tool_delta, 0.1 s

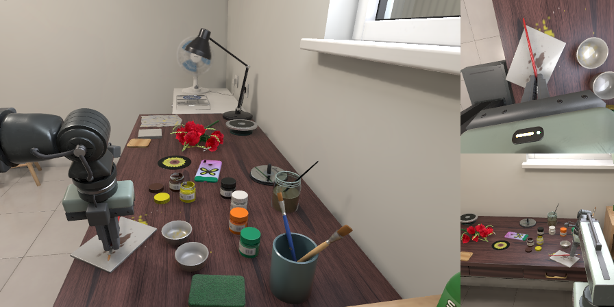R -229 405 473, -5 98 21, 98 0 22, 5. Camera 1193, 1 39 92, 100 -3 0

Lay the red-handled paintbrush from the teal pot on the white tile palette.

R499500505500500500495
